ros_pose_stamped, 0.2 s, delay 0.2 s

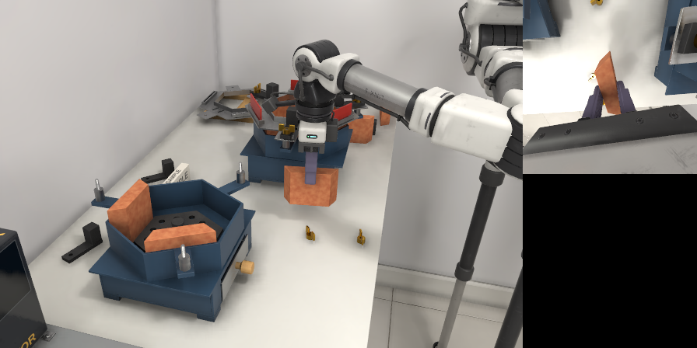R 582 157 898, 0 0 -100, -2 -100 0, 26. Base. Camera 582 986 1369, 10 -86 -50, -99 -11 0
pose: {position: {x: 0.5821, y: 0.1569, z: 0.8976}, orientation: {x: 1.000, y: -0.011, z: -0.001, w: 0.001}}
gripper: {position: 0.0257}
base: {forward: 0.0000, left: 0.0000, turn_left: 0.000}

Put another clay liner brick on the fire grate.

pose: {position: {x: 0.6403, y: 0.1942, z: 0.9944}, orientation: {x: 0.992, y: -0.128, z: 0.002, w: 0.000}}
gripper: {position: 0.0001}
base: {forward: -0.0001, left: -0.0001, turn_left: 0.000}
